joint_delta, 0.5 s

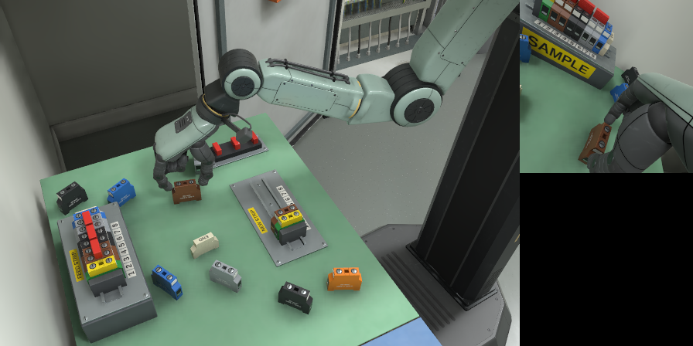R joints 20 17 94 1 -74 -3, 659 -189 57, 0 -1 -100, 95 -30 0, 32, tips 19 21 148, 20 91 150, 8 53 89, -14 48 80. Torso joints 714. Base. Camera 867 487 794, -34 -61 -72, -87 49 0

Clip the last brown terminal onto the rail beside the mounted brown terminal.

R500498500500503500476t502521497i503480497m500499497r501500497
